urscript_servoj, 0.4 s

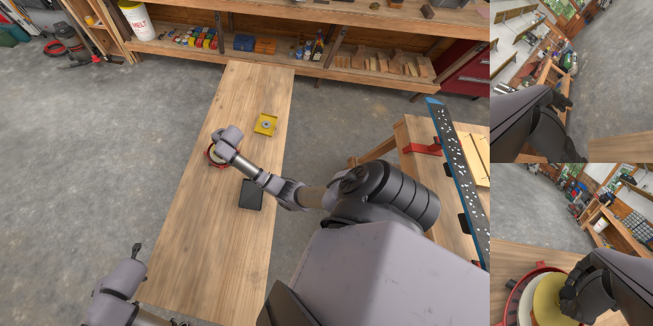R joints 10 6 95 -4 -69 17, 537 -336 96, 0 0 -100, 96 -27 0, 20, tips 15 29 124, 22 65 125, 5 64 124, -11 40 60, -27 38 55. L joints 4 4 121 147 99 -150, 451 295 159, -10 21 -97, -69 -72 -8, 96, tips 15 12 123, 26 -105 124, 5 -106 125, -16 -106 122, -40 -102 103. Torso joints 621. Base. Camera 193 -50 831, 23 -34 -91, -83 -55 0
servoj([0.1752, 0.1069, 1.6505, -0.0746, -1.2081, 0.2895]) # right
rq_move(201) # right
set_thumb([0.015, 0.029, 0.124]) # right
set_index([0.022, 0.065, 0.125]) # right
set_middle([0.005, 0.064, 0.124]) # right
set_ring([-0.011, 0.040, 0.060]) # right
set_little([-0.027, 0.038, 0.055]) # right
servoj([0.0772, 0.0773, 2.1038, 2.5640, 1.7325, -2.6214]) # left
rq_move(0) # left
set_thumb([0.015, 0.012, 0.123]) # left
set_index([0.026, -0.105, 0.124]) # left
set_middle([0.005, -0.106, 0.125]) # left
set_ring([-0.016, -0.106, 0.122]) # left
set_little([-0.040, -0.102, 0.103]) # left
set_torso([0.621])
set_base([0.000, 0.000, 0.0000])

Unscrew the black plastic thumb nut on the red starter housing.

servoj([0.2712, 0.3631, 1.5621, 0.7771, -1.3401, -0.6988]) # right
rq_move(240) # right
set_thumb([0.016, 0.045, 0.119]) # right
set_index([0.021, 0.055, 0.122]) # right
set_middle([0.005, 0.058, 0.122]) # right
set_ring([-0.011, 0.041, 0.057]) # right
set_little([-0.027, 0.039, 0.053]) # right
servoj([0.0768, 0.0790, 2.1049, 2.5636, 1.7324, -2.6217]) # left
set_base([0.000, 0.000, -0.0001])
